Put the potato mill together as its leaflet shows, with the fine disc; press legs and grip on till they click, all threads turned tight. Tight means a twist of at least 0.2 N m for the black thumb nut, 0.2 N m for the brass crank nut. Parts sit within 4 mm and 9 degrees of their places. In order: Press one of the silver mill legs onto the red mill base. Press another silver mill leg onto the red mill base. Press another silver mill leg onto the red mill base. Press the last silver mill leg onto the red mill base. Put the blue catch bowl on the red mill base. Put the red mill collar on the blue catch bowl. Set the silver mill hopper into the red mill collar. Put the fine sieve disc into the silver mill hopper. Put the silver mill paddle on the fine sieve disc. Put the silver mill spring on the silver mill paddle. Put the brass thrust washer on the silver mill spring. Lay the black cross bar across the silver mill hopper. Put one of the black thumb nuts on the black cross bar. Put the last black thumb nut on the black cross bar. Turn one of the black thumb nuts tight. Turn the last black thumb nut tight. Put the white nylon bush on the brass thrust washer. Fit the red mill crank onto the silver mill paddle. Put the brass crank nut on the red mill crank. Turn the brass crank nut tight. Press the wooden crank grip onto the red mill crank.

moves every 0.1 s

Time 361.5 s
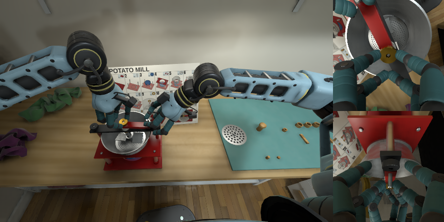C549 R488587313433574497505500400051t519467631i519533631m481513631r481487631e600547298 L461584313500600500450500413019t519517630i519482631m481494627r481506627e397544274

Rm500496501 L504499505500548500500
L502499502500525500500
Rm500497500
Rm500498499
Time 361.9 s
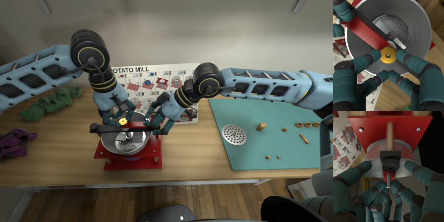C549 R488587313433574497505500400051t519467631i519533631m481511632r481487631e600547298 L462584315500600500426500433019t519517630i519482631m481494627r481506627e398545275

Rm500501499
Rm500504499 L499499498500496500500t500489496i500519493m500508496r500492496
L498499495500476500500t500496499i500506498m500503499r500497499
Rm500502500 L496499492500453500500t500501500i500499500m500499500r500501500
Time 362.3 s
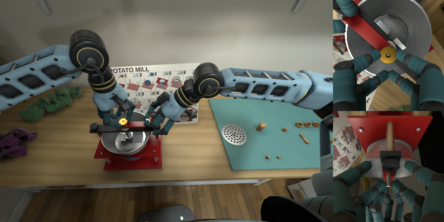C549 R488587313433574497505500400051t519467631i519533631m481514631r481487631e600547298 L462584314500600500436500423020t519518631i519481631m481494628r481506627e398545275

Rm500499500 L496499489500435500500t500503500i500497500m500497500r500503500
L496499488500428500500t500505500i500495500m500495500r500505500
L499499488500427500500t500508500i500493500m500487502r500513502e495494495
L501499488500427500500t500507500i500494500m500486503r500514503e497492496
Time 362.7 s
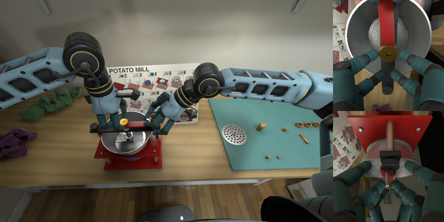C548 R488587313433574497505500400051t519467631i519533631m481513631r481487631e600547298 L461584310500600501515501401033t519524631i519475631m481486628r481514628e396544273

L504500488500427500500t500503500i500498500m500487503r500513503e499492498
L506500489500426500500e501494500
L509499491500426500500t500499500r500505501e503493502
L510499493500427500500e506493504
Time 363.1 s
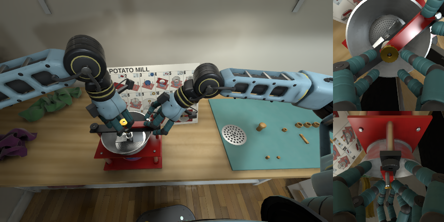C548 R488587313433574497505500400051t519467631i519533631m481512631r481487631e600547298 L463584307499600500586501449036t519526631i519474631m481476631r481524631e396541273

L511499495500427499500m500498500e506493504
L511500498500427499500e506493504
L511500500500426500500
L511500503500426500500
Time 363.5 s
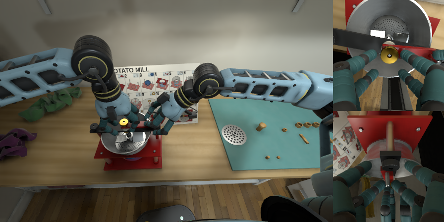C548 R488587313433574497505500400051t519467631i519533631m481512631r481487631e600547298 L467584307499600500594501534035t519526631i519474631m481475631r481525631e398538274

L510499505500427500500
L509499507500427500500
L506499508500427500500
L504500509500427500500e506490502
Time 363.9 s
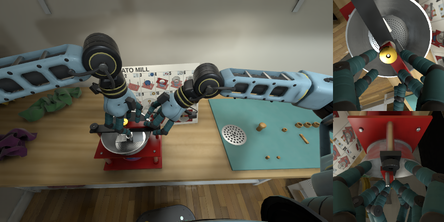C549 R488587313433574497505500400051t519467631i519533631m481512631r481487631e600547298 L469584310500600499534501594035t519526631i519474631m481475631r481525631e401536276

L501500510501427500500
L499500510501427500500
L496499509500427500500
L494499509500426500500
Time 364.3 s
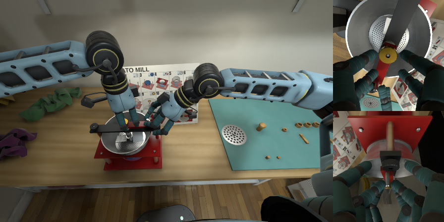C549 R488587313433574497505500400051t519467631i519533631m481512631r481487631e600547298 L469584313500600500459500591035t519526631i519474631m481475631r481525631e402533276

L492499507500426500500
L490500505500427500500
L489499503500427500500e496490493
L489499501500431500500
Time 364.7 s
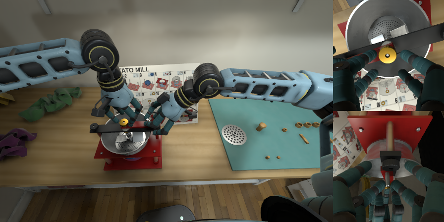C549 R488587313433574497505500400051t519467631i519533631m481512631r481487631e600547298 L466584316500600500401500516035t519526631i519474631m481475631r481525631e401531275

L492499500500451500500
hold
L499500499500492500500
hold
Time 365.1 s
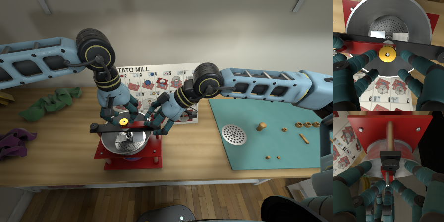C549 R488587313433574497505500400051t519467631i519533631m481512631r481487631e600547298 L464584316500600500401500484035t519526631i519474631m481475631r481525631e400529273

hold
L501500498500501500500t500495500i500506500m500505500r500494500
L502500498500503500500t500489500i500512500m500511500r500489500
Lt500496500i500503500m500503500r500497500
L501500499500504500500t500496499i500508498m500508498r500492498
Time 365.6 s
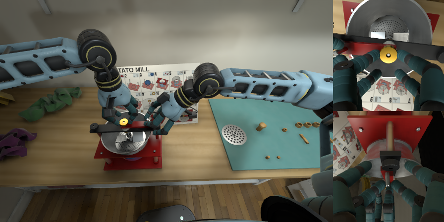C549 R488587313433574497505500400051t519467631i519533631m481512631r481487631e600547298 L465584316500600500401500486022t519519631i519480632m481481631r481518631e401529273

L500500499500504500500t500492497i500515494m500514495r500486495
L500500499501504500500t500486495i500523490m500522491r500478491
L500499498501503500500t500486495r500483492
L501499498500507500500t500485495i500522491r500488495
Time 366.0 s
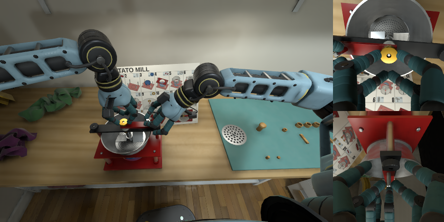C549 R488587313433574497505500400051t519467631i519533631m481512631r481487631e600547298 L465584316500600500400500490019t519518630i519483630m481494626r481505626e401529273

L504499498500526500500
L508499498500548500500r500491496
L510499496500564500500i500523490
L510499494500571500500
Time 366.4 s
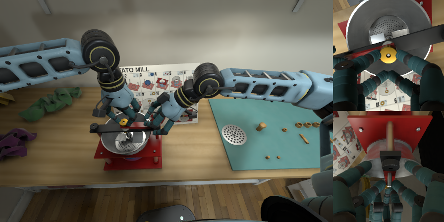C549 R488587313433574497505500400051t519467631i519533631m481513631r481487631e600547298 L467584315500600500406500535019t519517630i519482631m481494626r481505627e402531275

L508499492500572500500
L507499490500572500500
L504499489500572500500e500505502
L502499488500572500500
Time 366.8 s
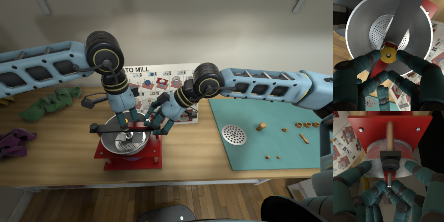C549 R488587313433574497505500400051t519467631i519533631m481513631r481487631e600547298 L470584313500600500466500594019t519518630i519482631m481494626r481505627e402534276

Rm500499500 L500499487500572500500
L498499487500572500500
L495499488500573500500
Rm500498500 L493499490500573500500
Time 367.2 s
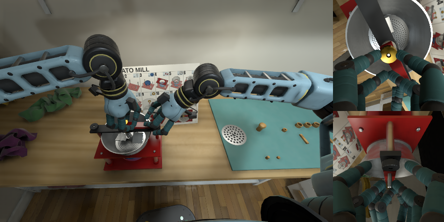C549 R488587313433574497505500400051t519467631i519533631m481513631r481487631e600547298 L469584309500600500550500587019t519518630i519482631m481494626r481505627e401536276

L491499491500572500500
L490499493500572500500e491506494
Rm500499499 L489499495500572500500
L489499497500572500500
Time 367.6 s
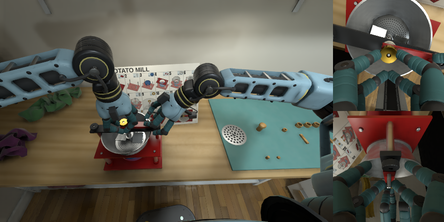C549 R488587313433574497505500400051t519467631i519533631m481512631r481487631e600547298 L466584307500600500598500519019t519518630i519483631m481494626r481505627e398539274

Rm500500499 L489499500500572500500
L489499502501572500500
Rm500501499 L490499505501572500500
L492499506500572500500e497504498
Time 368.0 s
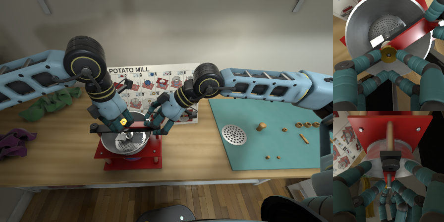C549 R488587313433574497505500400051t519467631i519533631m481513631r481487631e600547298 L462584307500600501578500437019t519518630i519482631m481494626r481505627e395542272

Rm500501500 L494499508500572500500
Rm500499501 L496498509500573500500
Rm500497501 L498498510500573500500
L500499510500572500500
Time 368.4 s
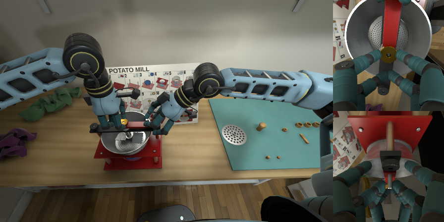C549 R488586313433574497505500400051t519467631i519533631m481513631r481487631e600547298 L461584311500600500503500400019t519518630i519482631m481494626r481505627e396543273

Rm500496500 L503499509500572500500
L505499508501568500500
L504498505501549500500
Rm500499499
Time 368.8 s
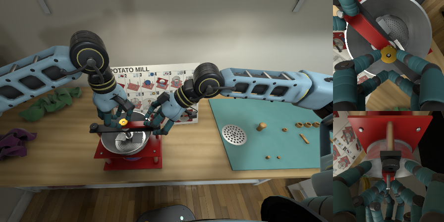C549 R488586313433574497505500400051t519467631i519533631m481511632r481487631e600547298 L462584314500600500436500423019t519518630i519482631m481494626r481505627e398545275

Rm500502499
Rm500504499 L500499498500502500500
hold
hold
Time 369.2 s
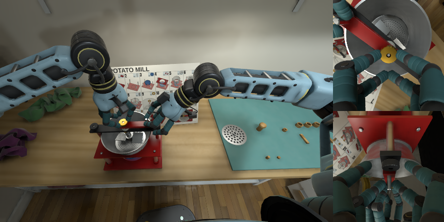C549 R488586313433574497505500400051t519467631i519533631m481514631r481487631e600547298 L462584314500600500426500433019t519518630i519482631m481494626r481505627e398546275

Rm500499500 L500498499
L499498498500494500500t500490496i500516494m500507497r500493497e499497499
L497498495500473500500t500497499i500505498m500502499r500498499
L496499492500450500500t500501500i500499500m500499500r500501500
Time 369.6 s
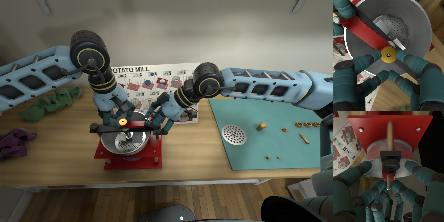C549 R488587313433574497505500400051t519467631i519533631m481513631r481487631e600547298 L462584314500600500432500426020t519518631i519482631m481493627r481506627e398545275

L496499489500434499500t500503500i500497500m500497500r500503500
L497499488500428499500t500505500i500495500m500493501r500507501e494495494
L499499487500427499500t500508500i500493500m500488502r500514502e496493495
L502499488500427500500t500506500i500494500m500487503r500514503e498492497
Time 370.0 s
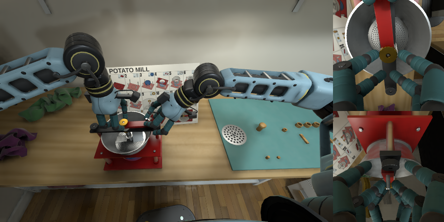C548 R488587313433574497505500400051t519467631i519533631m481513631r481487631e600547298 L461584311500600501496501400028t519522631i519478631m481489627r481510628e395543273

L505500489500427500500t500502501i500497500m500489503r500512503e500493499
L507500490500427500500t500499500m500493502
L508500491500427500500i500501500m500495501r500505501
L510499493500427499500m500497501
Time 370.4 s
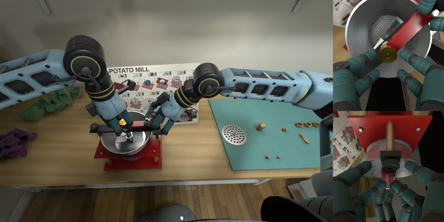C549 R488587313433574497505500400051t519467631i519533631m481513631r481487631e600547298 L463584307499600501581501442035t519525631i519474631m481477630r481523631e396541273

L511499495500427499500
L511499498500427499500
L511500501500426500500e510489506
L511500503500426500500
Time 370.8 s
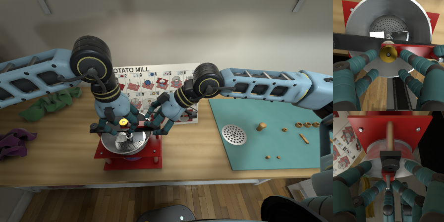C548 R488587313433574497505500400051t519467631i519533631m481513631r481487631e600547298 L466584307500600500599500514034t519525631i519475631m481475631r481525631e398539274

L510499505500427500500
L508499506500427500500
L505499508500427500500
L503500510500427500500
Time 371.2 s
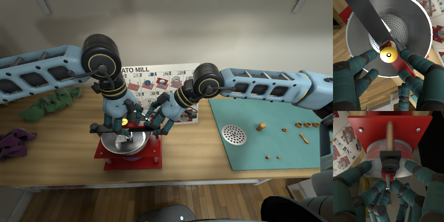C549 R488587313433574497505500400051t519467631i519533631m481513631r481487631e600547298 L469584309499600499542501591034t519525631i519475631m481475631r481525631e401536276

L501500510501427500500
L499500510501427500500e504491500
L496499509501427500500e502490498
L494499508500427500500e500491497
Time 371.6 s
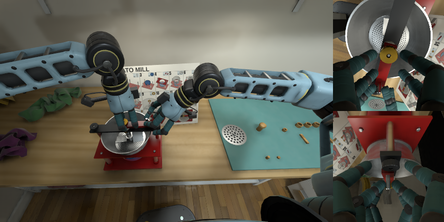C549 R488587313433574497505500400051t519467631i519533631m481513631r481487631e600547298 L469584313500600500457500590034t519525631i519475631m481475631r481525631e402533276

L492499507500427500500e498492496
L490499505500427500500
L489500503500427500500
L489499501500432500500
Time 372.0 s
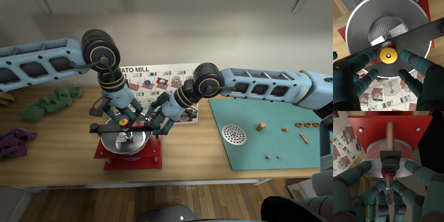C549 R488587313433574497505500400051t519467631i519533631m481513631r481487631e600547298 L466584315500600500403500525034t519525631i519475631m481475631r481525631e401530274

L493499500501453500500
L496499499
hold
L500500499500499500500
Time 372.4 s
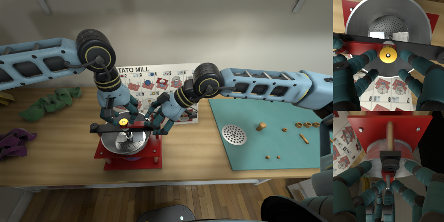C548 R488587313433574497505500400051t519467631i519533631m481513631r481487631e600547298 L464584316500600500401500484034t519525631i519475631m481475631r481525631e400529273

hold
Lt500494500i500507500m500507500r500493500
L500500499500502500500t500497500i500506499m500506499r500495499
L500500499500503500500t500487496i500522493m500522493r500479493
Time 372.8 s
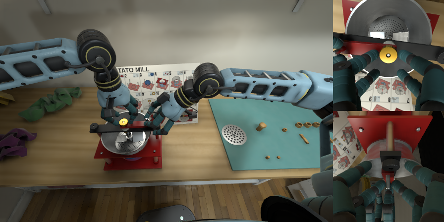C549 R488587313433574497505500400051t519467631i519533631m481513631r481487631e600547298 L464584316500600500401500484027t519521631i519479631m481479631r481521631e400529273

L501500499500503500500t500496500i500505500m500505500r500495500
L501500499500503500500t500502501i500498501m500503501
L501499499500504500500t500500501i500502500m500497502r500503502
L500500499500504500500t500487495i500522491m500517492r500483493
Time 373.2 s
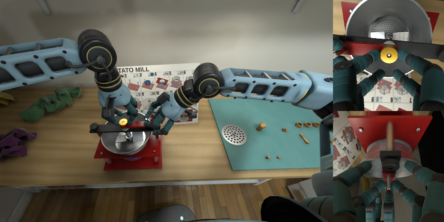C548 R488587313433574497505500400051t519467631i519533631m481513631r481487631e600547298 L465584316500600500401500488024t519521631i519481631m481486630r481515630e401529274

L500500499500504500500t500475488i500537478m500533479r500467480
L501500499500508500500t500470483i500542470m500537472r500463472
L504499498500526500500t500472484m500529477r500470477
L507499498500546500500t500471485i500543470m500530477r500469477
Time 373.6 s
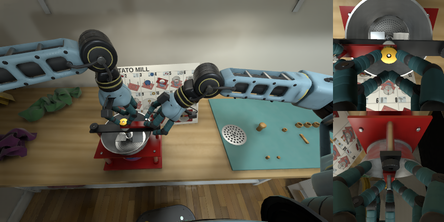C549 R488587313433574497505500400051t519467631i519533631m481513631r481487631e600547298 L465584316500600500400500500018t519517629i519483630m481496626r481505626e401530274

L509499496500560500500i500543469
L509499495500565500500
Rm500499501 L508499492500566500500e503504504
Rm500498501 L507499491500566500500
